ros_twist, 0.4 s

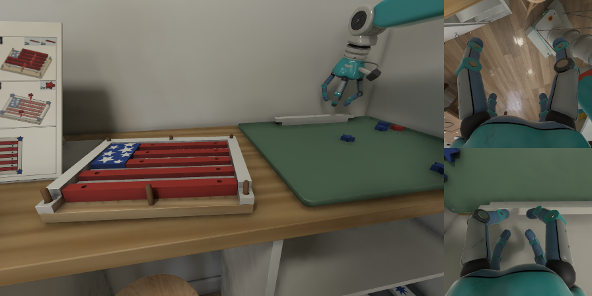R 432 -740 81, 21 -12 -97, 94 29 17, 42, tips 0 -28 122, 27 0 123, 0 28 123, -28 0 123. L 332 249 203, 0 0 -100, 0 -100 0, 126, tips 0 73 123, 73 0 123, 0 -73 123, -73 0 123. Base. Head -38 24. Camera 149 -57 201, 72 -56 -41, -62 -79 0

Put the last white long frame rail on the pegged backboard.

right_twist: {linear: {x: -0.019, y: -0.081, z: -0.064}, angular: {x: -0.01, y: 0.01, z: 0.00}}
right_gripper: {position: 0.042}
right_thumb: {thumb_x: 0.000, thumb_y: 0.000, thumb_z: 0.000}
right_index: {index_x: 0.000, index_y: 0.000, index_z: 0.000}
right_middle: {middle_x: 0.000, middle_y: 0.000, middle_z: 0.000}
right_ring: {ring_x: 0.000, ring_y: 0.000, ring_z: 0.000}
left_twist: {linear: {x: 0.000, y: 0.000, z: 0.000}, angular: {x: 0.00, y: 0.00, z: 0.00}}
left_gripper: {position: 0.126}
left_thumb: {thumb_x: 0.000, thumb_y: 0.000, thumb_z: 0.000}
left_index: {index_x: 0.000, index_y: 0.000, index_z: 0.000}
left_middle: {middle_x: 0.000, middle_y: 0.000, middle_z: 0.000}
left_ring: {ring_x: 0.000, ring_y: 0.000, ring_z: 0.000}
cmd_vel: {linear: {x: 0.000, y: 0.000}, angular: {z: 0.000}}
head: {pan: 0.00, tilt: 0.00}
